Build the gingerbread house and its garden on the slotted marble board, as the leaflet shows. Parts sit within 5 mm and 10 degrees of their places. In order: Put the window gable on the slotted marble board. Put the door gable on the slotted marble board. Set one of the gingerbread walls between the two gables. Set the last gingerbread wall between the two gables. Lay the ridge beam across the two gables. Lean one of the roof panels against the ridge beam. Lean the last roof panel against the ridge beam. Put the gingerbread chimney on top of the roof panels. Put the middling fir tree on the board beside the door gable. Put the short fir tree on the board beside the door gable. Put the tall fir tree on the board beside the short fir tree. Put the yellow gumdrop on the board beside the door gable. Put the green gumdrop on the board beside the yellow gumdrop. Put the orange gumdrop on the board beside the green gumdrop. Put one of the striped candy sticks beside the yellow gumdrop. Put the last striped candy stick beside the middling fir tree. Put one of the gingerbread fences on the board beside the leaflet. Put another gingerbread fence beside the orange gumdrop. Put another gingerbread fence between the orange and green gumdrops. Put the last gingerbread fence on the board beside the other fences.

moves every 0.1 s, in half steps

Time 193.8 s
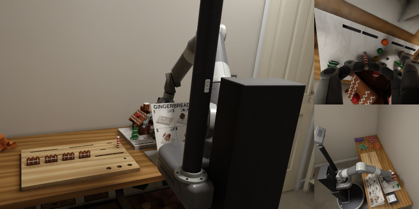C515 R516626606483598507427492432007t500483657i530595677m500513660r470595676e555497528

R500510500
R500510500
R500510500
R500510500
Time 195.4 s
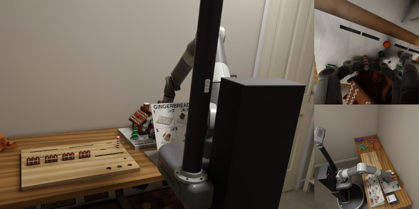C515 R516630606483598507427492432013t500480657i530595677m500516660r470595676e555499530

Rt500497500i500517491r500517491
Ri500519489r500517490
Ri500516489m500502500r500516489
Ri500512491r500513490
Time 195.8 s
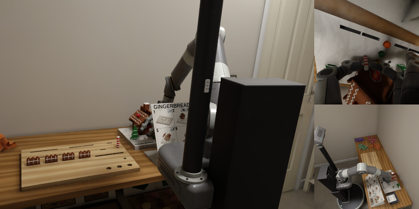C515 R516630606483598507427492432021t500476657i530615665m500521660r470614665e555499530

R500488500i500509492r500510492
R500468500i500506495
R494442495i500503497
R485420489i500505496r500501499
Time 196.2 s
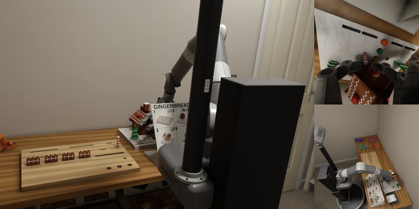C515 R515623606483598507427493432022t500476657i530622659m500522660r470624658e555495527

R475412477i500503497
R463414465i500502498
R455420459
R451430458
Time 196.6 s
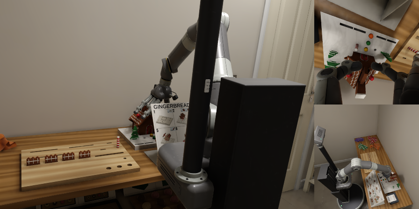C515 R508604599483598508427493432022t500476657i530625657m500522660r470624657e553486516

R459448465
R470464475
R483480485
R494492495
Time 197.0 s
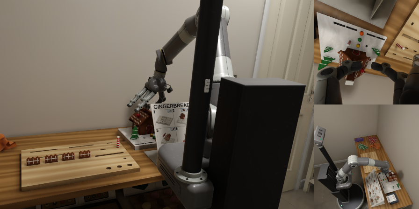C515 R501595593483598508427493432022t500476657i530625657m500522660r470624657e550481509

hold
hold
hold
Rt500497504m500503503
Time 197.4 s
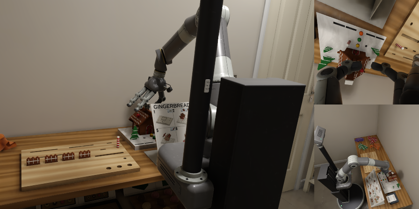C515 R501595593483598507427492432022t500476658i530625657m500522660r470624657e550481509

Rt500482515m500519514
Rt500456522m500544520
Rt500441514m500559513
Rt500454505m500542504
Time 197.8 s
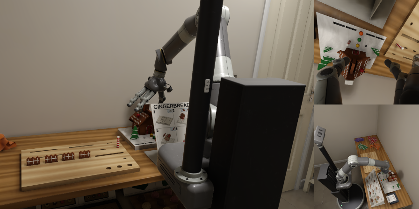C515 R501595593483598507427492432122t500429680i530625657m500574681r470624657e551481509

Rt500474498m500524498
Rt500485497m500511498
Rt500492497
Rt500497498m500501499
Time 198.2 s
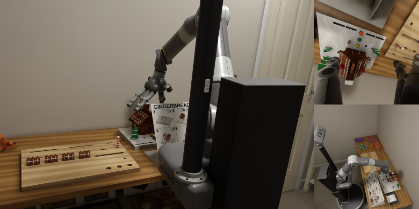C515 R501595593483598507427492432152t500409677i530625657m500591678r470624657e551481509

R501492498t500508499m500491500
R499478497t500510500m500488500
R489474490500498500500t500511499m500489499
R477480478500496500500t500509499m500490499
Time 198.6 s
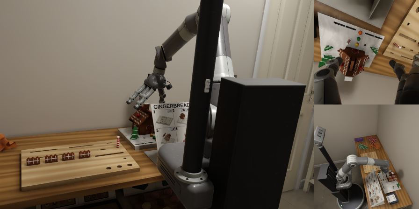C515 R499591592483598507428492431133t500420676i530625657m500576678r470624657e550480508

R456490462501492503500t500507499m500489499
R437494445505488504500t500506500m500488500
R424496432505486504500t500506500m500487500
R414498423505484504500t500507500m500487501
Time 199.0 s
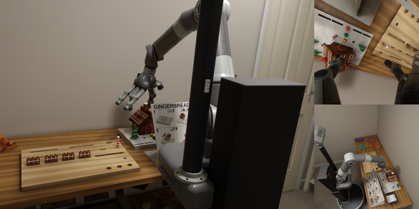C515 R484589579479598508435493424110t500428676i530625657m500561678r470624657e548477501

R419500427503486503500t500508499m500487500
R430500437502486505500t500509500m500488500
R446510451502488505500t500509500m500488500
R459524461502490505500t500509500m500488500
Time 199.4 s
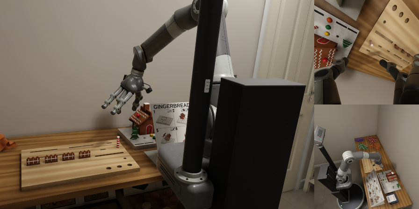C515 R470591566476597508443493418086t500437676i530625657m500546678r470624657e545475497

R464546468501492503500t500510500m500488500
R472570476501494503500t500510500m500488500
R479584484t500510500m500488500
R489586490t500511500m500488500
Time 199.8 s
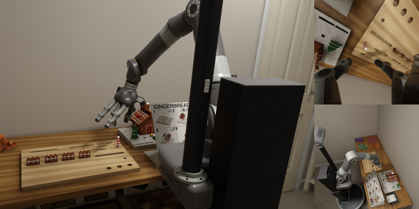C515 R464605561474596508446492416063t500447676i530625657m500533678r470624657e541479503

R496572494t500511500m500488500
R501552498t500512500m500495500
R502528501t500512500m500495500
R502510501t500512500
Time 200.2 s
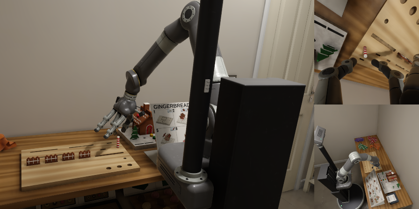C515 R464617561474596508446492416038t500462676i530625657m500523678r470624657e537483509

Rt500513500m500498500
R500500500t500513500
Rt500502499i500499501m500496499r500499501
Rt500501500i500499500m500499500r500501500
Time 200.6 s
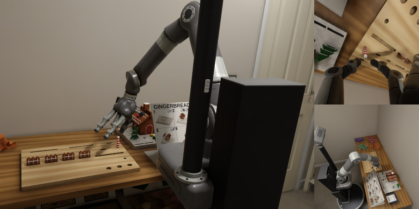C515 R464617561474596508446492416025t500472676i530624657m500520678r470624657e537483509

R500512500t500502499m500498499
R500530500t500507499i500498502m500495498r500498502
R500538500t500509498i500496504m500491497r500494505
R500534500t500502500i500501499m500503501r500501499
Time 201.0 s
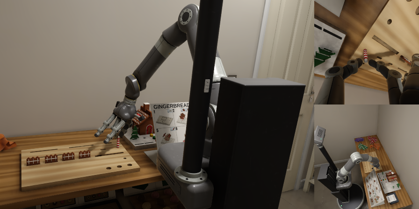C515 R464623561474596508446492416013t500478675i530622660m500514676r470621660e536486512

R501522498
Rt500498501
hold
Rm500500501
Rt500504500m500495500
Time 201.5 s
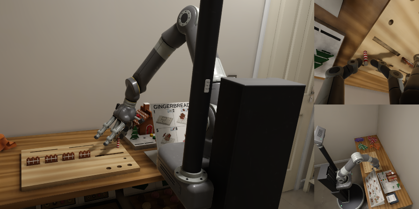C515 R464625561474596508446492416021t500476676i530624657m500521678r470625657e535487513

hold
Rt500504500m500494499
Rt500504500m500495500
Rt500504500m500496500
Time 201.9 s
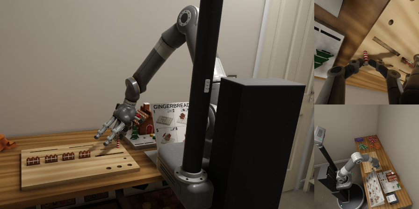C515 R464625561474596508446492416010t500481676i530624657m500514678r470625657e535487513

Rt500504500m500496500
Rt500501499i500499501m500496498r500499501
Rt500504498i500497503m500492496r500496503
Rt500506497i500494505m500488495r500493506
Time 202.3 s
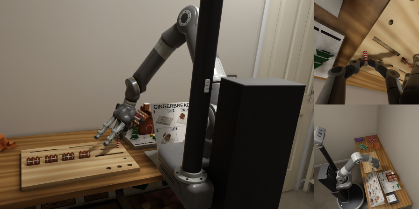C515 R464625561474596508446492416008t500482676i530623658m500513677r470622660e535487513

Rt500507497i500492506m500490496r500493506
Ri500492506m500490496r500492506
Ri500492506r500492506
Rt500507498i500492505r500492506
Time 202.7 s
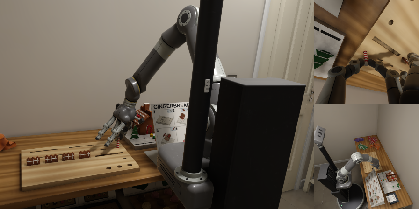C515 R464625561474596508446492416007t500482675i530613666m500513677r470613667e535487513

Ri500492505r500492505
Ri500492505r500493505
R500492500i500493504
R500478500i500493504r500497502
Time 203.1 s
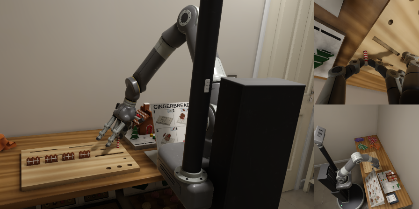C515 R464624561474596508446492416007t500482676i530603671m500513677r470606672e535486513

R500468500i500493504r500502499
R500464500
R500454500i500494503r500502499e507480475
R502440501e511476466
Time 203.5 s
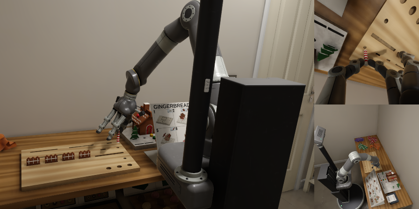C515 R464614561474596508446492416007t500482676i530596675m500513677r470608671e537483508

R501428503r500500499
R501422507
R504426520
R508438535498502499500
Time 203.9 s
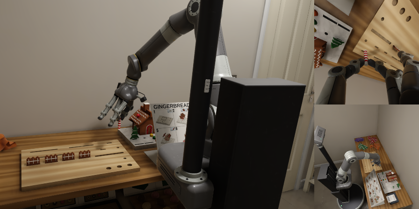C515 R464598563474596508446493416007t500482676i530595676m500513677r470602674e541478500

R514450560498506499500
R520462580498510499500
R528474588497512501500
R536486585499512502500
